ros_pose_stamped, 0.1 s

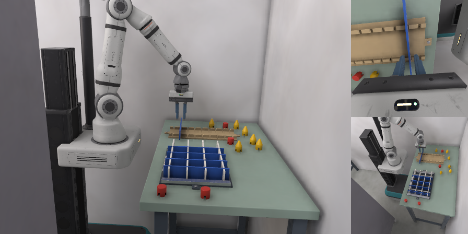R 371 120 83, 1 0 -100, -100 -1 -1, 22. Camera 423 -1237 458, -6 96 -27, 100 6 2
pose: {position: {x: 0.3706, y: 0.1198, z: 0.0827}, orientation: {x: -0.711, y: 0.703, z: -0.002, w: 0.003}}
gripper: {position: 0.0221}

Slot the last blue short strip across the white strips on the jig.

pose: {position: {x: 0.3710, y: 0.1139, z: 0.0726}, orientation: {x: -0.711, y: 0.703, z: -0.001, w: 0.003}}
